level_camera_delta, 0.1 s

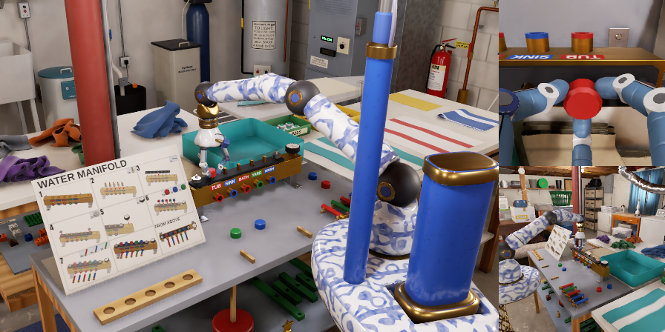R -111 715 1524, 4 100 -6, -99 3 -14, 26, tips 0 -21 146, 20 10 145, -17 10 145. Base. Camera 856, 1 41 91, 100 -2 0

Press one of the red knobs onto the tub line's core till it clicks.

R500500500500500500485t500520490i475487485m524486485 B500500500
